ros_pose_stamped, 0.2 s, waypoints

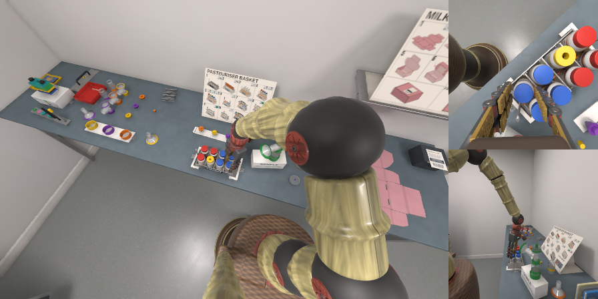R 368 289 105, -14 11 -98, 62 78 0, 45. Base. Camera 37 215 895, 45 14 -88, 30 -95 0
pose: {position: {x: 0.3682, y: 0.2886, z: 0.1050}, orientation: {x: -0.329, y: -0.940, z: -0.027, w: 0.083}}
gripper: {position: 0.0454}
base: {forward: 0.0000, left: 0.0000, turn_left: 0.000}

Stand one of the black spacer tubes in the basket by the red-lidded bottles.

pose: {position: {x: 0.3681, y: 0.2914, z: 0.1281}, orientation: {x: -0.329, y: -0.940, z: -0.027, w: 0.083}}
